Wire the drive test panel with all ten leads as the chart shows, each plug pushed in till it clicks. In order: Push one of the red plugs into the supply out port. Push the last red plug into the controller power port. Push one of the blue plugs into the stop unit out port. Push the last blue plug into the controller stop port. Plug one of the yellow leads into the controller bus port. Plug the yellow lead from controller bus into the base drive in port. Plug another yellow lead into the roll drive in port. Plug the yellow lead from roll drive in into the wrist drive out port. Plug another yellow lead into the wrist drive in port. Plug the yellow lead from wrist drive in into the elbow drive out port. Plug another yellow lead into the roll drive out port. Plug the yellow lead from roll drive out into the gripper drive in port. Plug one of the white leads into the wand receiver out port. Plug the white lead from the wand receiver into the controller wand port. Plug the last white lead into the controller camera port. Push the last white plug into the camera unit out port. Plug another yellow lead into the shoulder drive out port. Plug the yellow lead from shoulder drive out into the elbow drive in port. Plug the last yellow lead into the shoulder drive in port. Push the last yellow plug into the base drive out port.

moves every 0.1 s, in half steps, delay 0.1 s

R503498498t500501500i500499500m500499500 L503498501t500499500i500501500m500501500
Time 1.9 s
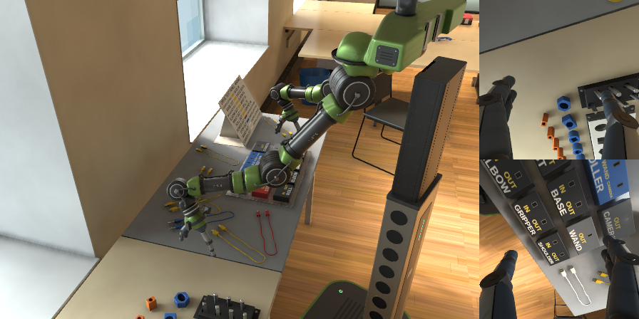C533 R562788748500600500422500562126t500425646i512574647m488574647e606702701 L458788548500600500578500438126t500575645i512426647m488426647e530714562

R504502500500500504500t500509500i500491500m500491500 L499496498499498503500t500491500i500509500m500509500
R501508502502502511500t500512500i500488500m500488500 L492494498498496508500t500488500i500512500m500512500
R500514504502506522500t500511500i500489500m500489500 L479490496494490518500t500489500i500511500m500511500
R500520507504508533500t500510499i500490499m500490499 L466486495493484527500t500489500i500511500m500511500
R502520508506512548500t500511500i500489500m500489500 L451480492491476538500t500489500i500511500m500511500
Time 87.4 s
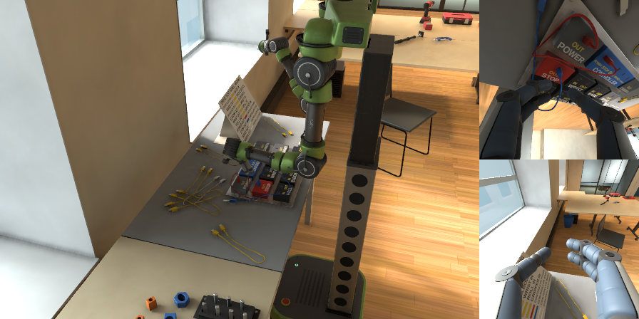C533 R539701836515535593599491488023t500479645i512520647m488520647e587732725 L507788672536591522478485596024t500521645i512481646m488480646e566734601

L432496462475526548500
L435508462478524549500
L448528468483520541500
L461550475487516532500
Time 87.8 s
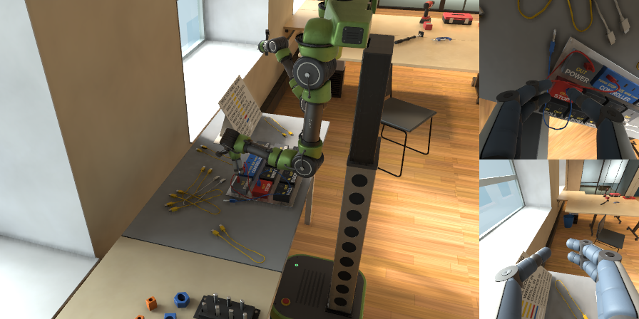C533 R539701836515535593599491488023t500479645i512520647m488520647e587732725 L496787666514599506495495600024t500521645i512481646m488480646e564734603

L475578482493510519500
L487596489496506512500
L494600494499502505500
L500594496
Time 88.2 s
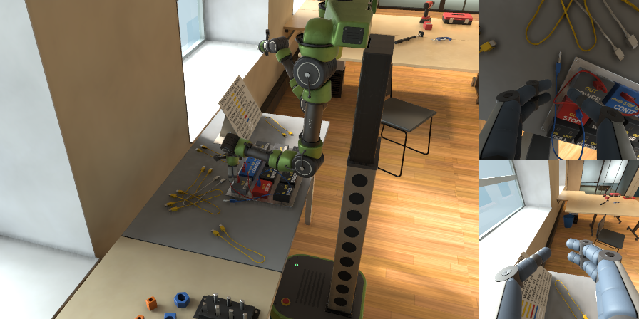C533 R539701836515535593599491488023t500479645i512520647m488520647e587732725 L490797663501600500502500600024t500521645i512481646m488480646e564734603

L501574497
L502554496
L503530498
L502514499
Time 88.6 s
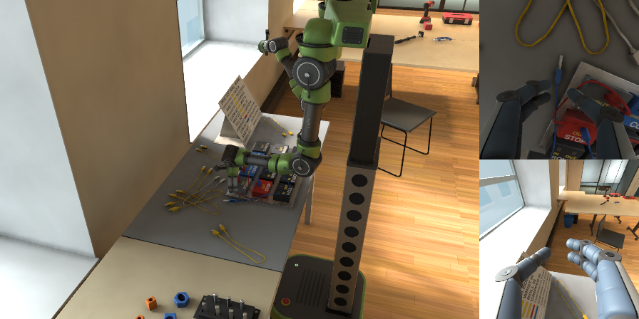C533 R539701836515535593599491488023t500479645i512520647m488520647e587732725 L490810663500600499502501600024t500521645i512481646m488480646e562734604

L502504499
hold
hold
hold
L501506497500502500500
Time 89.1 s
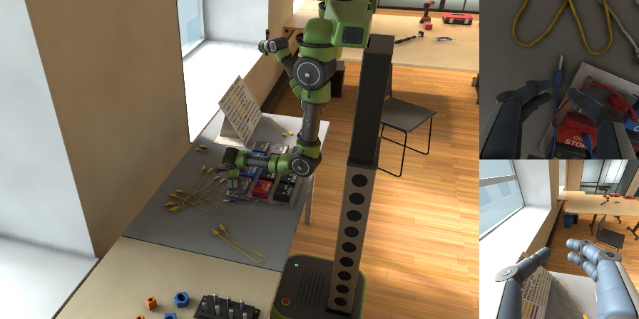C533 R539701836515535593599491488023t500479645i512520647m488520647e587732725 L490812663499600499502501600024t500521645i512481646m488480646e562734604

L501514497500504500500
L498528497502506499500
L495540496502508499500
L494546494502508499500
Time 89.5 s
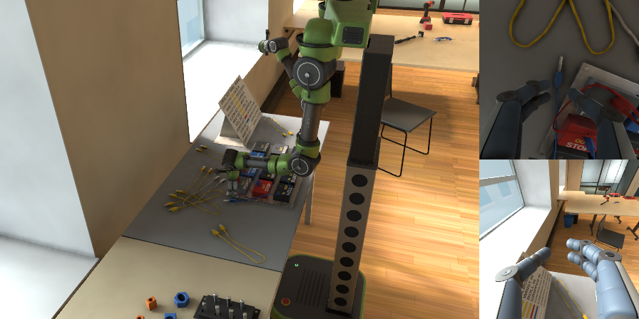C533 R539701836515535593599491488023t500479645i512520647m488520647e587732725 L489815663500600500504500600024t500521645i512481646m488480646e561734604

L496548493500508500500
L498542497
L501538497t500498500i500502500m500502500
L502528499
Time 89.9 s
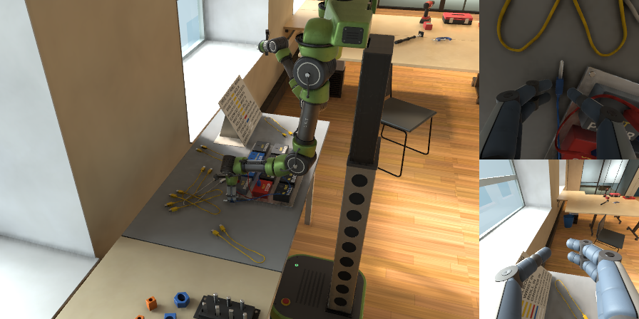C533 R539701836515535593599491488023t500479645i512520647m488520647e587732725 L488822662500600500508500600023t500521645i512481646m488480646e558734606

L502520499
Lt500496499i500503499m500503499
L501506497t500499500i500500501m500501500
Lt500496499i500503499m500503499
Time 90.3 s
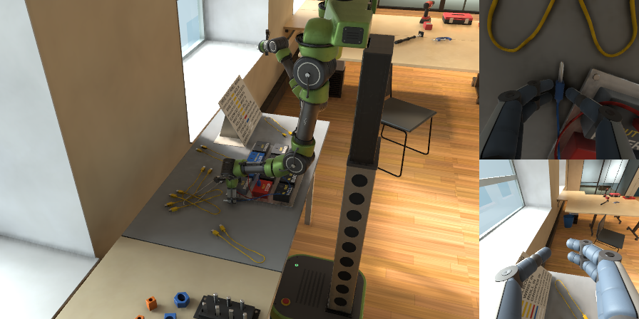C533 R539701836515535593599491488023t500479645i512520647m488520647e587732725 L489825662500600500508500600018t500518645i512483646m488483646e556734607

Lt500499501i500502501m500502501
Lt500499500i500502500m500501500
Lt500494498i500505499m500505499
Lt500498500i500502500m500501500
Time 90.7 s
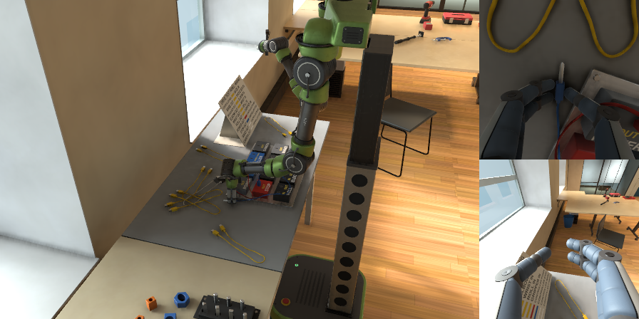C533 R539701836515535593599491488023t500479645i512520647m488520647e587732725 L488826662500600500508500600014t500516645i512485646m488485646e556734607

Lt500495499i500504499m500504499
Lt500491497i500508497m500507498
Lt500488495i500510496m500510496
hold
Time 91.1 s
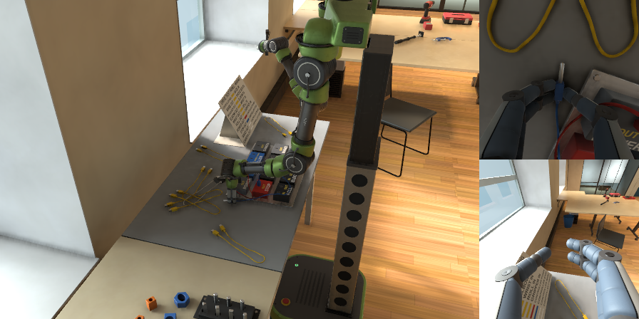C533 R539701836515535593599491488023t500479645i512520647m488520647e587732725 L488826662500600500508500600009t500513644i512487646m488487646e556734607

L502498499t500488495i500511496m500510496
Lt500489495
hold
Li500510496
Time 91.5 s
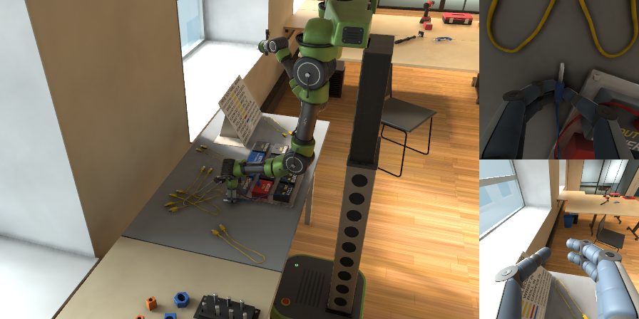C533 R539701836515535593599491488023t500479645i512520647m488520647e587732725 L488826662500600500508500600008t500512644i512488646m488487646e556734607

hold
Lt500486494i500513495m500513495
L501494497502500499500t500478488i500519491m500519491
L502488496t500477487i500520490m500520491
L505480485
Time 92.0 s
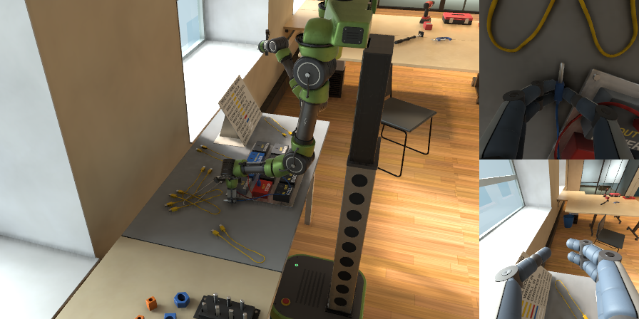C533 R539701836515535593599491488023t500479645i512520647m488520647e587732725 L489825662500600500508500600007t500512643i512488646m488488645e556734607

L508478471500496500500t500478488
L514482454500494500500
L517490440500490500500
L519502439
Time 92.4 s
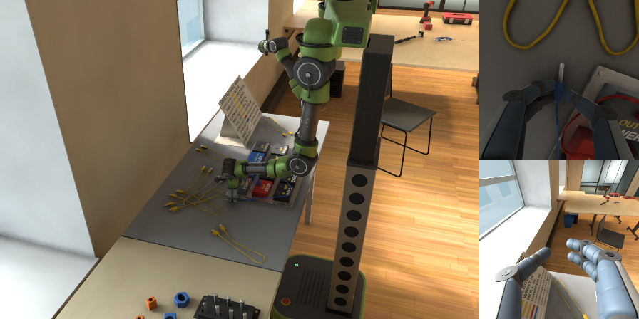C533 R539701836515535593599491488023t500479645i512520647m488520647e587732725 L490822658500600500507500600007t500511643i512488646m488488645e559734605

L516514446500492500500
L510520463
L505520478t500483492i500515494m500515494
Lt500494498i500505498m500505498
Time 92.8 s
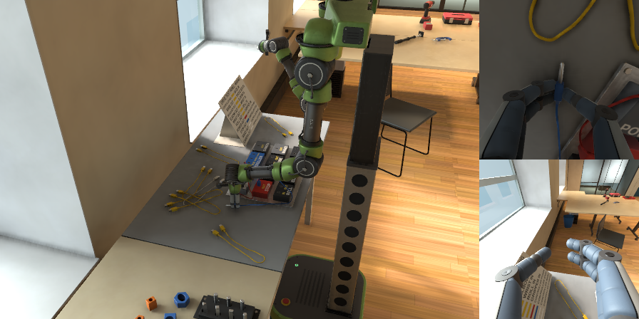C533 R539701836515535593599491488023t500479645i512520647m488520647e587732725 L492824650500600501503499600007t500511643i512488646m488488645e565734602

L502508496t500501500i500499500m500499500
Lt500502500i500498500m500498500
L502500499t500503500i500497500m500497500
Lt500503500i500497500m500497500
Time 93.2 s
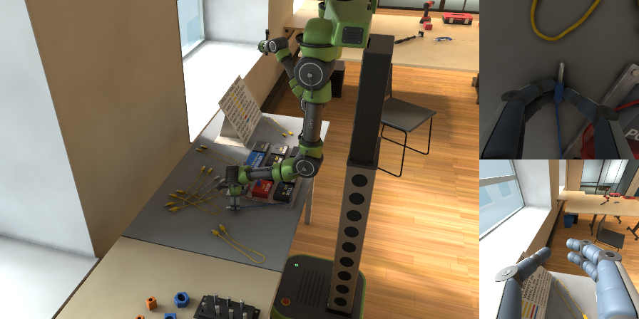C533 R539701836515535593599491488023t500479645i512520647m488520647e587732725 L492826650500600500502500600012t500514644i512486646m488485646e564734602

hold
Lt500502500i500497500m500498500
Lt500503501i500497500m500498500
Lt500504501m500498500
hold
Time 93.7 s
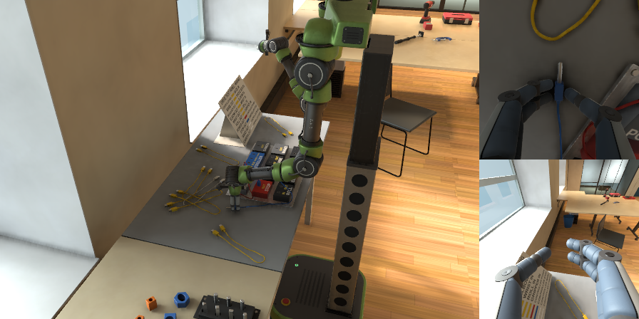C533 R539701836515535593599491488023t500479645i512520647m488520647e587732725 L492826650500600500502500600018t500517644i512482646m488482646e564734602

Lt500502501m500498501
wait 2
R491502494500498500500 L502492499t500501500
R477508489499494498500 L502484499
R453520477498488497500 L501468497
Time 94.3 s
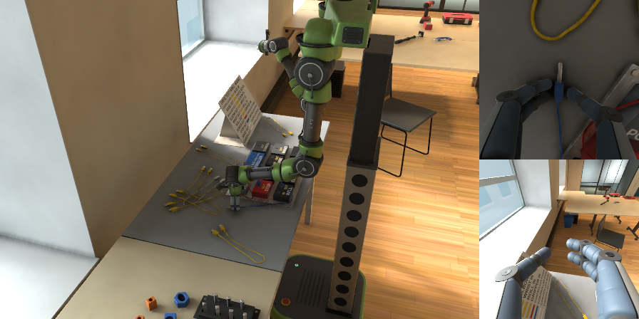C533 R538701836515535593599491488023t500479645i512520647m488520647e587732725 L492825650500600500502500600023t500521645i512481646m488480647e564734602

R434530468497482495500 L501452497
R411540454497474495500 L501428497
R396548444496470493500 L502408496
R387552433494468494500 L499390491501498502500
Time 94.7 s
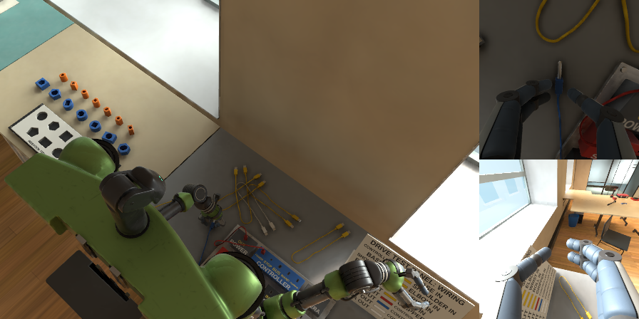C559 R648815328584536460461489409023t500479645i512520647m488520647e526841313 L490929427500600500593500462024t500521645i512481646m488480647e418844374

R472554633497466508500 L485378509504496498500
R465556633497466508500 L474374520508494499500
R459556630495466506500 L461374533514490498500
R453558628495466506500 L445380548520486498500
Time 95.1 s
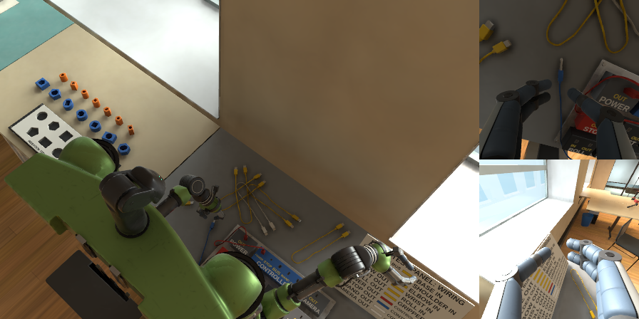C559 R644823349588539474478485404023t500479645i512520647m488520647e523842315 L488911429501600502593499464024t500521645i512481646m488480647e415843370

R447558626495466506500 L435386558524482496500
R441558624495466506500 L427390565527480498500
R435558622495466506500 L424392568527480498500
R431558618495466506500 L423392569528480499500
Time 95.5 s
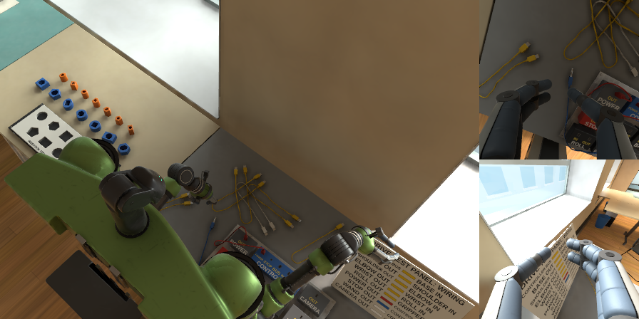C559 R637833370590541489496482402023t500479645i512520647m488520647e520842316 L479892437503599513596501472024t500521645i512481646m488480647e412842364

R426560615495466506500 L423392569528480499500
R421560611495466506500 L426394569530478501500
R416560607495468506500 L424394568530478501500
R413560602495468506500 L426394569529478502500
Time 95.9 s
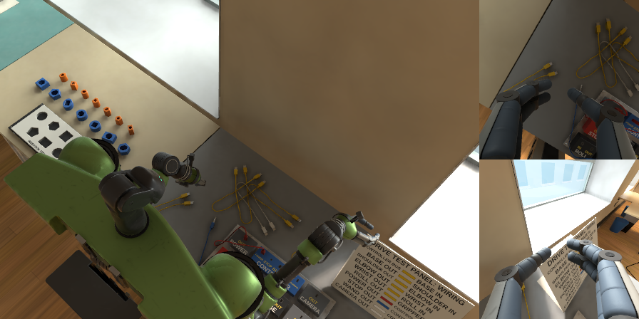C559 R626842388590544504514479403023t500479645i512520647m488520647e517843316 L468875449502596528598503483024t500521645i512481646m488480647e413842361

R407560597495468506500 L424392568529478502500
R403560592495468506500 L426394569530478503500
R398560588495468506500 L426394569530478503500
R395560583495468506500 L425396571531476506500
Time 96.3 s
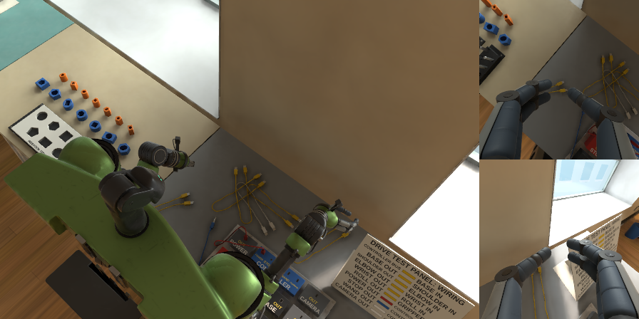C559 R612852405587547517531477408023t500479645i512520647m488520647e514843316 L456859460497590543600505495024t500521645i512481646m488480647e416842362

R393562579495468506500 L422402574531474506500
R389562574495468506500 L418410576531474506500
R386562568495468506500 L415418580532472507500
R384562561494468505500 L411424585534470509500
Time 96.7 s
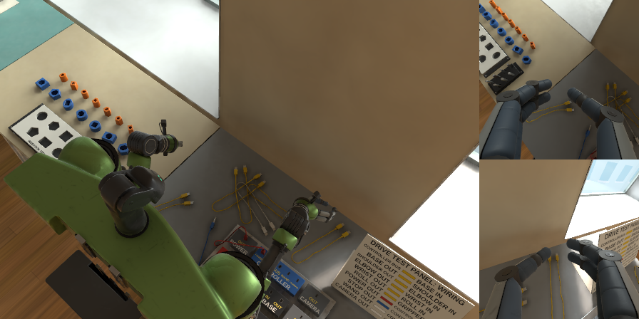C559 R595862418581550530547475415023t500479645i512520647m488520647e512843315 L444843472488582556599508509024t500521645i512481646m488480647e419843369

R381560555494468505500 L408428588535468510500
R379560548494468505500 L407432590536468513500
R378560542494468505500 L407436590537468514500
R378560537494470505500 L409436591536466515500
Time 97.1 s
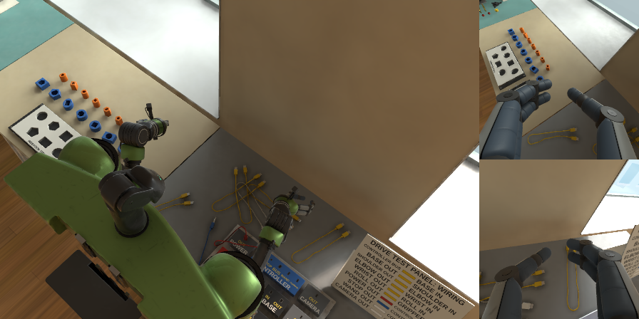C559 R577872428574554541561474425023t500479645i512520647m488520647e509843314 L430831487475570566596509527024t500521645i512481646m488480647e420844377

R376560533494470505500 L409436591536466515500
R376560525494470505500 L409436591535466517500
R376560520494470505500 L412438591533466516500
R376560513495470504500 L418442586531468516500
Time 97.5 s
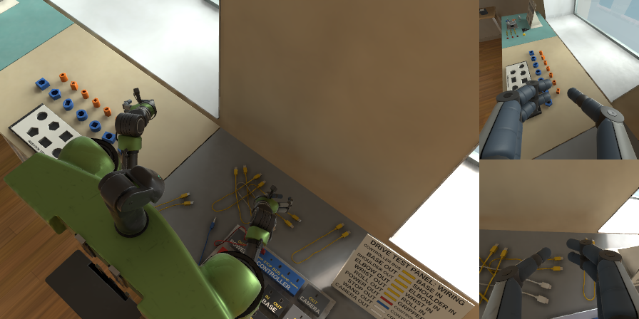C559 R557881434565557550573473437023t500479645i512520647m488520647e508843313 L415821501457555572589509545024t500521645i512481646m488480647e421843386

R377558508495470504500 L427448575526472515500
R376560503495470504500 L443460557520478513500
R377558495495470504500 L459470539515484509500
R377560488492470504500 L477482523511490506500
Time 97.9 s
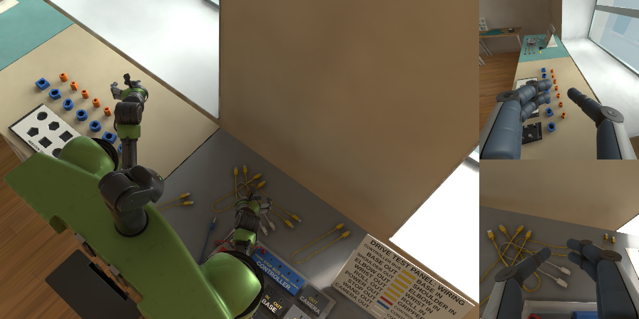C559 R538891437556560558582472450023t500479645i512520647m488520647e507844311 L402813514442540571579508560024t500521645i512481646m488480647e420842396

R380558482492472504500
R382558479493472502500
R384558473493472502500
R386556467493472502500
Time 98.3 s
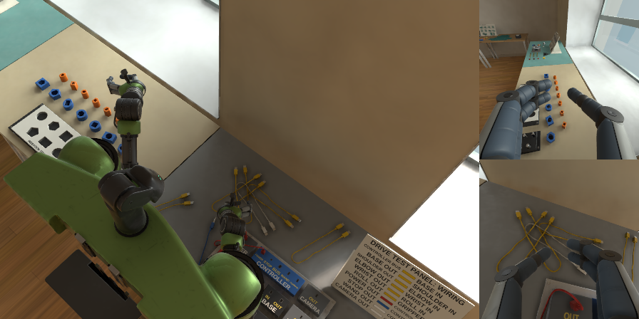C559 R518900435546563563589471464023t500479645i512520647m488520647e506844309 L399811518438535570576508564024t500521645i512481646m488480647e420841398

R390556462493472502500
R395558459493472502500
R404562458493474502500
R418560462494478501500
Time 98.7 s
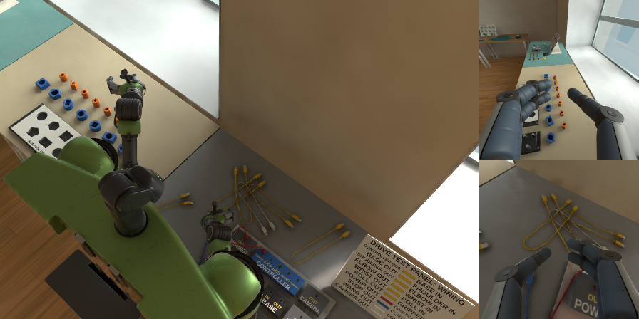C559 R501910430536566566593471479023t500479645i512520647m488520647e506844307 L399811518438535570576508564024t500521645i512481646m488480647e420841398

R437556466494482501500 L501498496
R460540476
hold
hold
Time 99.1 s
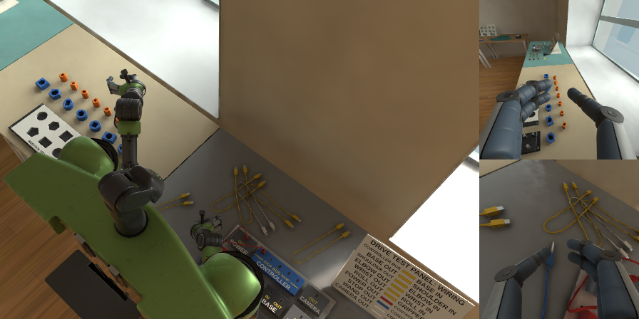C559 R489919425529568568595470490023t500479645i512520647m488520647e506844307 L399811518438535570576508564024t500521645i512481646m488480647e420841398

hold
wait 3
L502498494
R502498497
L502496494
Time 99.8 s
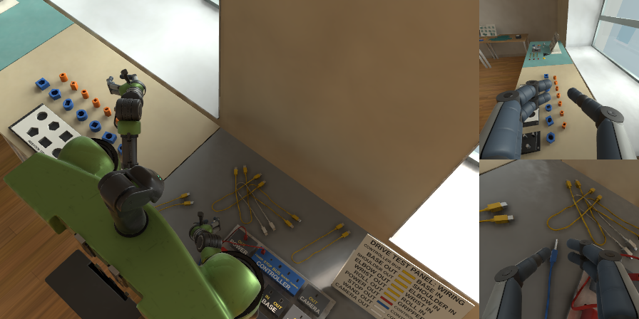C559 R488920425528568568595471491023t500479645i512520647m488520647e506844307 L399811518438535570576508564024t500521645i512481646m488480647e420841398

L502496494
hold
hold
hold
R498508496
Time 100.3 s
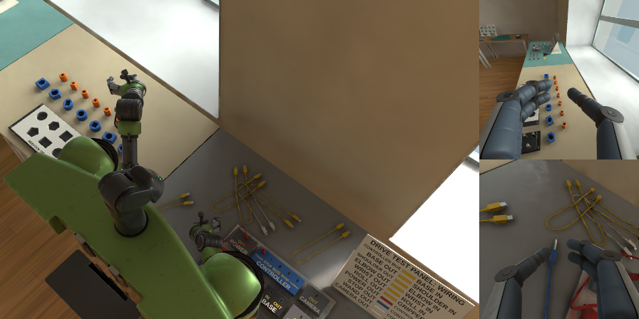C559 R489920425528568568595471491023t500479645i512520647m488520647e506844307 L400810517438535570576508564024t500521645i512481646m488480647e420841398

R496516495
R496516495
hold
hold
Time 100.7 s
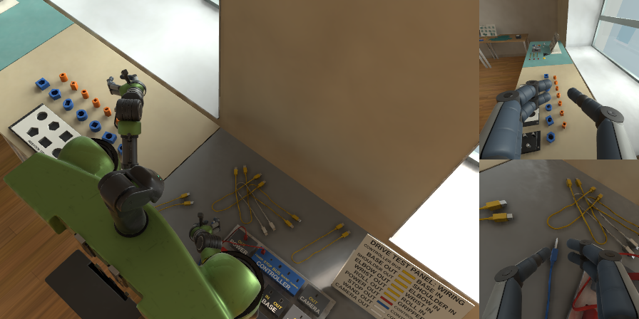C559 R488922424528568568595470491023t500479645i512520647m488520647e506844307 L400810517438535570576508564024t500521645i512481646m488480647e420841398

hold
hold
R501508498500498500500
R503520500
R503536502499496502500
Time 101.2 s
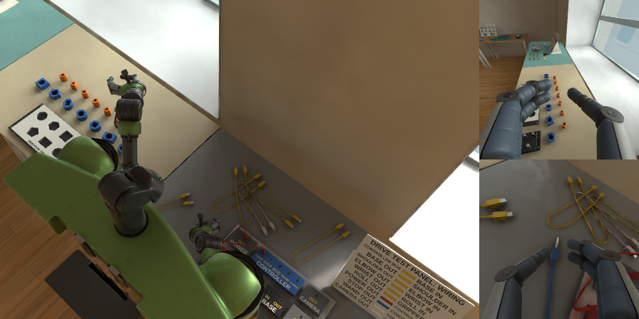C559 R488923424527568568595471491023t500479645i512520647m488520647e506844308 L400810517438535570576508564024t500521645i512481646m488480647e420841398

R505548504499496502500
R503550502499496502500
R502548501t500502500i500498500m500497500
R501538498t500503499i500497499m500497499
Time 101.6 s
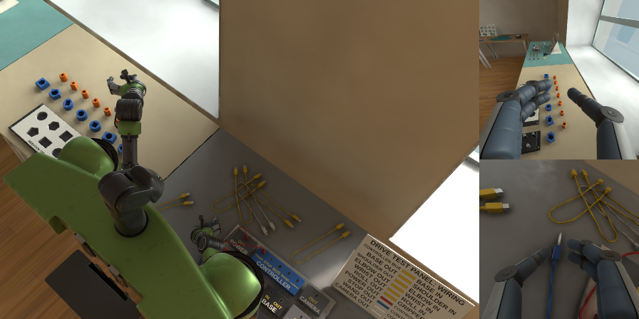C559 R489930425526569568595471493023t500479645i512520647m488520647e505844312 L400811517438535570576508564024t500521645i512481646m488480647e420841398

R500526497t500502500i500496500m500497500
R500516497t500501500i500498500
R500508497t500506499i500495499m500495499
Rt500499500i500499500m500499500
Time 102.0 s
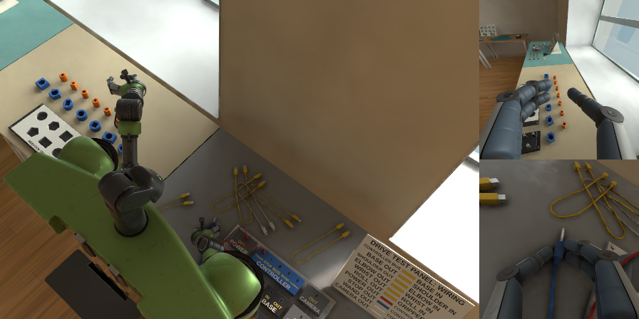C559 R489934425525569568596471493018t500482645i512517647m488517646e505843315 L400810517438535570576508564024t500521645i512481646m488480647e420841398

Rt500505499i500495499m500496499
Rt500509496i500492497m500492497
Rt500510496i500491497
Rt500508497m500493498
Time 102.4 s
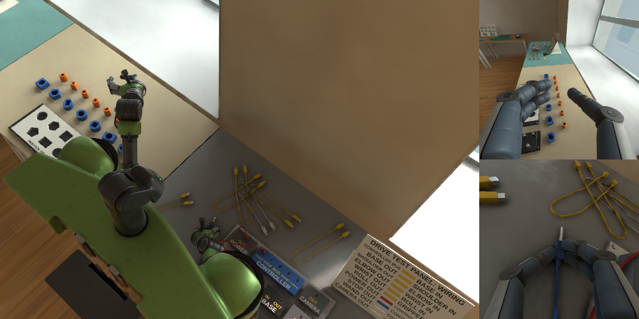C559 R489935425525569568596471493007t500488643i512512645m488512645e505843315 L400811517438535570576508564024t500521645i512481646m488480647e420841398

Rt500504499i500495498m500495499
R500500497t500504499i500496499m500494498
Rt500505498i500496499m500492497
Rt500506498
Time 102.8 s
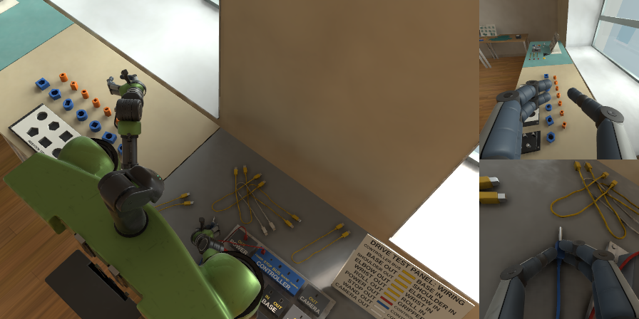C559 R489935425525569568596471493005t500489643i512509644m488512645e505843315 L400810517438535570576508564024t500521645i512481646m488480647e420841398

Rt500508497i500496499m500491496
hold
Rt500509497i500495499m500490496
Rt500506498i500496499m500492497
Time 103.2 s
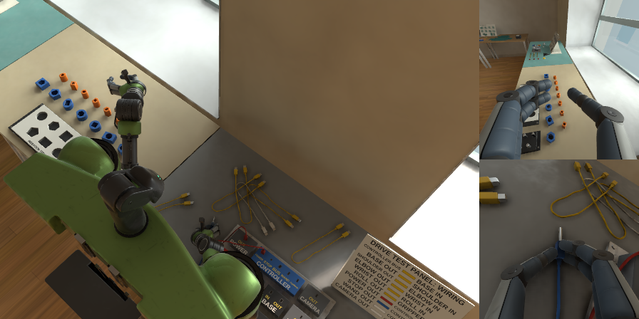C559 R489935425526569568596471493004t500489643i512509644m488512645e505843315 L400810517438535570576508564024t500521645i512481646m488480647e420841398

Rt500502499i500499499m500497499
R501498498t500499500i500501500m500501500
Rt500499500i500502500m500501500
R501496498t500495502i500501502m500502501
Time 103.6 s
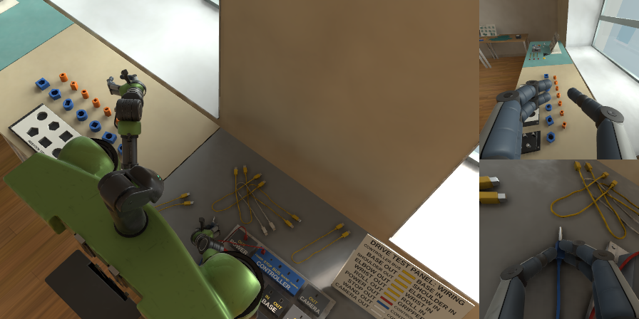C559 R488935425525569568596471493006t500488643i512509644m488513646e505843315 L400811517438535570576508564024t500521645i512481646m488480647e420841398

Ri500500502
hold
Rt500498501i500497501m500501500
Ri500496500
Ri500495500
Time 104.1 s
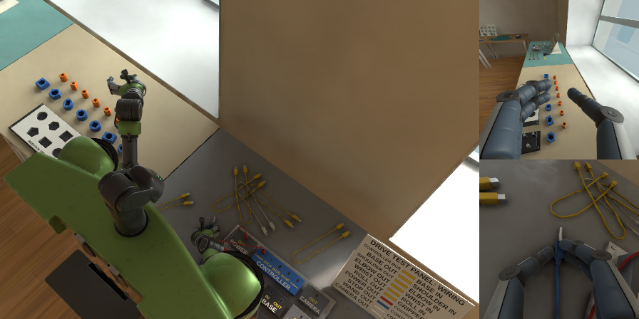C559 R489934425525569568596471493011t500484645i512509647m488515647e505843315 L400810517438535570576508564024t500521645i512481646m488480647e420841398

Rt500503499i500498499m500498499
Rt500509497i500494497m500493498
Rt500514494i500491495m500489496
Rt500513494i500490495m500489496
Rt500506498i500496499m500493498
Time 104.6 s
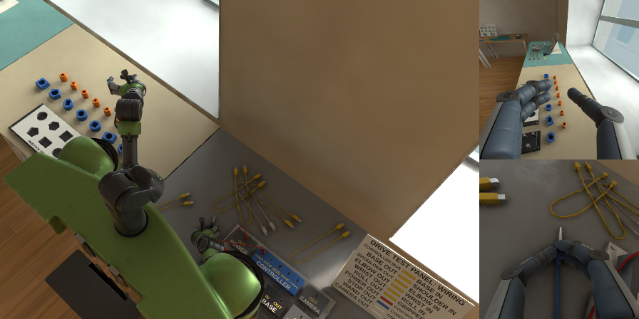C559 R489934425525569568596471493002t500488644i512504645m488512645e505843315 L400811517438535570576508564024t500521645i512481646m488480647e420841398

Ri500499500
Ri500501501m500492497
Rt500506498
hold
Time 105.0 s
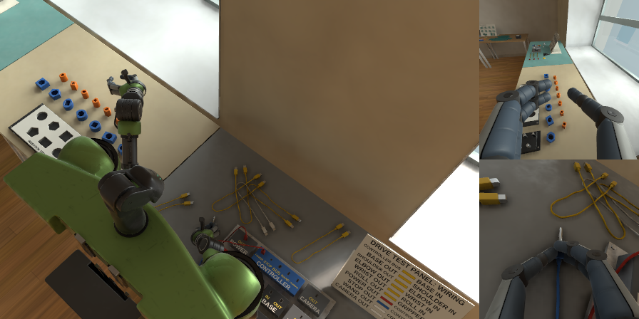C559 R489934425525569568596471493001t500489644i512501644m488512646e505843315 L400810517438535570576508564024t500521645i512481646m488480647e420841398

hold
R500492497t500512495i500497499m500487495
R500484497t500519490i500491496m500481492
R500464497t500518491m500482492
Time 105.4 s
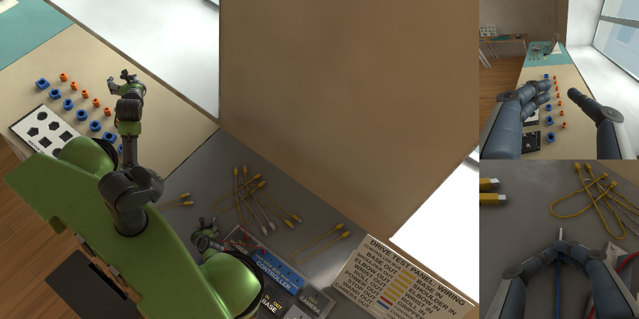C559 R489934425525569568596471493000t500490644i512501644m488512646e505843315 L400811517438535570576508564024t500521645i512481646m488480647e420841398

R501446498t500513493i500491496m500483493
R506426495499504502500t500507497i500497499m500486495
R515412491495510504500t500506498i500498499m500487495
R528408484489522504500
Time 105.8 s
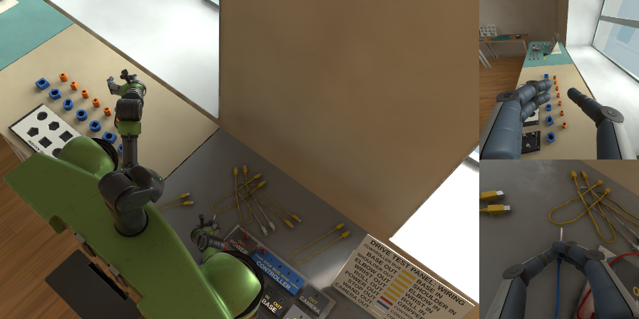C559 R489926425525569567596472493000t500491643i512498643m488513646e505844311 L400810517438535570576508564024t500521645i512481646m488480647e420841398

R542412479484534508500i500498499
R558426471479546511500t500511495i500496498m500485494
R567436469475556516500t500513494i500494497m500483493
R574444464472560519500t500516492i500492496m500481492
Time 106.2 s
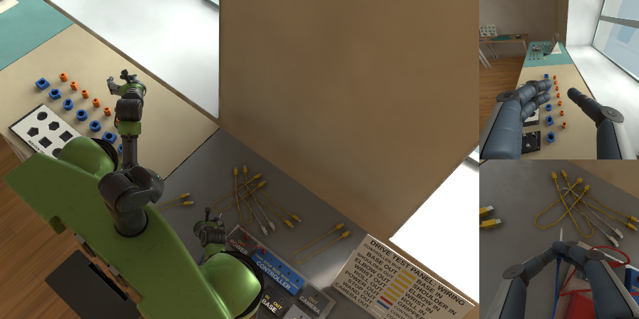C559 R495913422533576556594475479000t500490644i512498643m488512646e507844305 L400810517438535570576508564024t500521645i512481646m488480647e420841398

R576446461473562522500t500518490i500490494m500479490
R579448460473564525500t500520489i500489494m500477489
R580450459476564527500t500520488i500488493m500476488
R580452459479564530500t500520489
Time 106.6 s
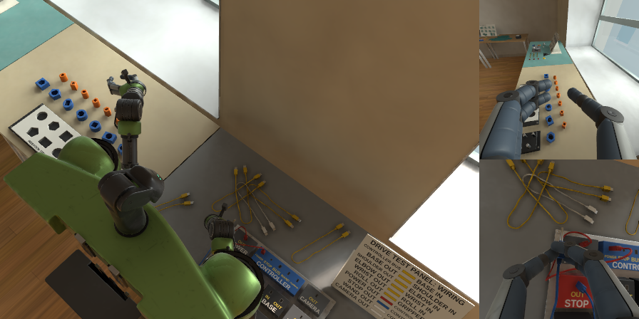C559 R508905415537587531585481452000t500491643i512496642m488512646e506844303 L400811517438535570576508564024t500521645i512481646m488480647e420841398

R579454460481562531500
R576460461482560536500m500475487
R575468462484556541500
R572480463486554545500
